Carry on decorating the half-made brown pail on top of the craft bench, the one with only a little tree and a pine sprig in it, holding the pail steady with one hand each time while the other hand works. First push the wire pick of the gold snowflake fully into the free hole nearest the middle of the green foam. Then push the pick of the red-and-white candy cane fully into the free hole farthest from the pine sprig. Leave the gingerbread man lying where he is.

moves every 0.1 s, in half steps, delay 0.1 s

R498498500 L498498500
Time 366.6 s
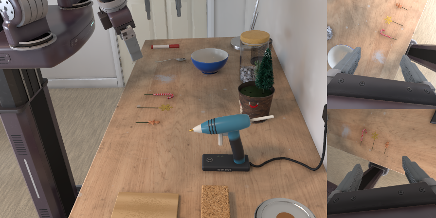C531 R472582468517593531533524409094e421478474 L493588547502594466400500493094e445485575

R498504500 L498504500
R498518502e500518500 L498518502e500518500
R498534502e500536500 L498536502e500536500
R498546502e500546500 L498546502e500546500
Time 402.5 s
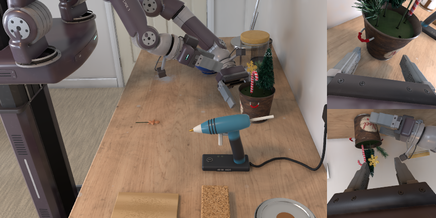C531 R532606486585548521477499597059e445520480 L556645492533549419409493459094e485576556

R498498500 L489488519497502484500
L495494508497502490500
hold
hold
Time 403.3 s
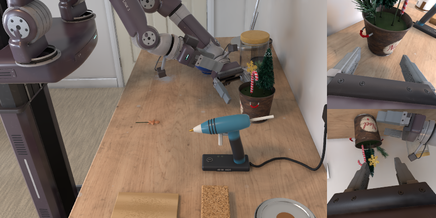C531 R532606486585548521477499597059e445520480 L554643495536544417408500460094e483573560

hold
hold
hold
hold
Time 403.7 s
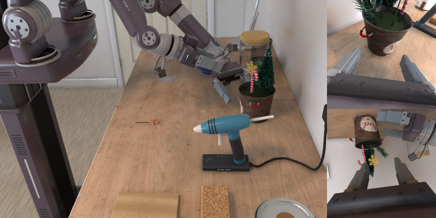C531 R532606486585548521477499597059e445520480 L554643495536544417408500460094e483573560

done
